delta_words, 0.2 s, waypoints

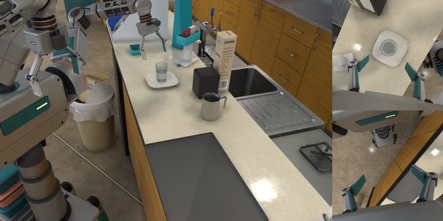R -325 439 746, 0 100 0, 49 0 87, 144. L -54 634 1395, 24 96 -14, -84 14 -52, 119. Camera 785, 0 59 81, 100 -1 0

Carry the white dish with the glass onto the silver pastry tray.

R right 1 near 1 tipaway 0 open 1 L right 3 down 40 away 49 tipaway 1 cw 10 tipleft 6
